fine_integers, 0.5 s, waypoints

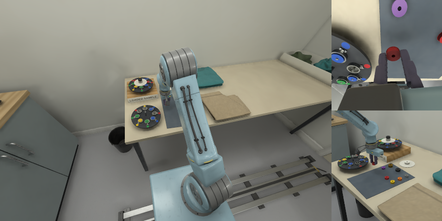R 589 39 70, 1 0 -100, 17 -99 0, 23. Camera 17 167 638, 65 -15 -74, -23 -97 0
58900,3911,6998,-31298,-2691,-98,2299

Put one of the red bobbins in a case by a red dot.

57679,18700,8386,-31295,-2727,-72,12
